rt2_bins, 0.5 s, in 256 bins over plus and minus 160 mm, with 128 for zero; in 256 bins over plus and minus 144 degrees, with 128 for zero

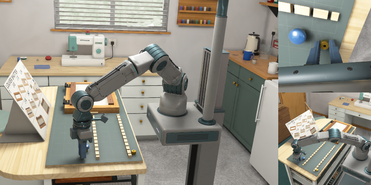R 552 393 34, 0 0 -100, -24 97 0, 19. Base. Camera 594 1550 708, -20 -92 -33, -98 20 6

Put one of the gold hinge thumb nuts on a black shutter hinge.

0 129 121 161 128 128 130 254 128 128 128
